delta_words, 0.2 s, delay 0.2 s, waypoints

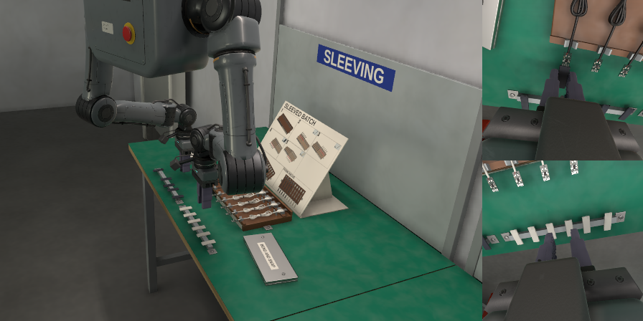R -83 713 1264, 0 100 0, 41 0 -91, 26. L -180 769 1618, 0 100 0, 41 0 -91, 15. Base. Camera 809, 2 41 91, 100 -4 0

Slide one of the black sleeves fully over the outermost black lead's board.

R up 1 tipaway 0 L right 4 down 2 away 2 close 15 B500500500
